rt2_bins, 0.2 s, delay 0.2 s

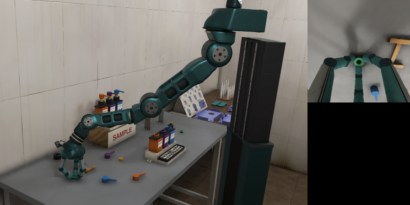R 647 -34 16, 0 0 -100, -94 -33 0, 22, tips 0 -20 152, 17 10 152, -16 9 152. Base. Camera 585 1198 702, -20 -94 -28, -98 19 6

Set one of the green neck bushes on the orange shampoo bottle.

0 128 128 140 128 128 128 242 128 128 128 128 128 128 128 128 128 128 128 128
